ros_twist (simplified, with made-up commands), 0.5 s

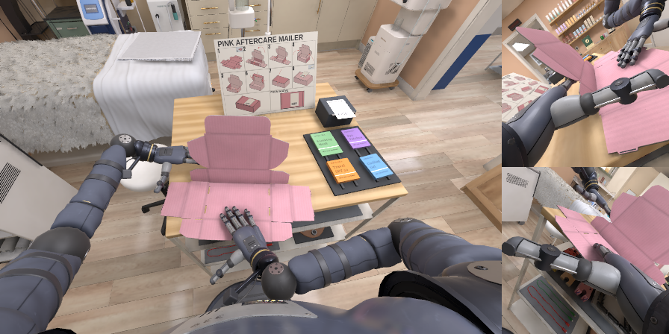R 297 0 839, 22 14 -97, 91 33 25, 96, tips 122 1 32, 30 145 95, 8 158 97, -14 148 93, -42 124 83. L 546 139 890, -10 -38 -92, 1 92 -39, 96, tips 122 -1 31, 27 -143 97, 5 -153 102, -18 -145 98, -39 -125 82. Base. Head -8 54. Camera 121 -12 1482, 58 -8 -81, -14 -99 0

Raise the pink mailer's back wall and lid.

right_twist: {linear: {x: 0.000, y: 0.000, z: 0.000}, angular: {x: 0.00, y: 0.00, z: 0.00}}
right_gripper: {position: 0.096}
right_thumb: {thumb_x: 0.000, thumb_y: 0.000, thumb_z: 0.000}
right_index: {index_x: -0.029, index_y: 0.003, index_z: -0.002}
right_middle: {middle_x: -0.032, middle_y: 0.010, middle_z: -0.007}
right_ring: {ring_x: -0.026, ring_y: -0.003, ring_z: 0.001}
right_little: {little_x: 0.011, little_y: -0.003, little_z: 0.008}
left_twist: {linear: {x: -0.142, y: -0.024, z: -0.026}, angular: {x: 0.01, y: 0.09, z: -0.05}}
left_gripper: {position: 0.096}
left_thumb: {thumb_x: 0.000, thumb_y: 0.000, thumb_z: 0.000}
left_index: {index_x: 0.002, index_y: -0.002, index_z: -0.002}
left_middle: {middle_x: 0.000, middle_y: 0.000, middle_z: 0.000}
left_ring: {ring_x: 0.000, ring_y: 0.000, ring_z: 0.000}
left_little: {little_x: 0.000, little_y: 0.000, little_z: 0.000}
cmd_vel: {linear: {x: 0.000, y: 0.000}, angular: {z: 0.000}}
head: {pan: 0.00, tilt: 0.00}
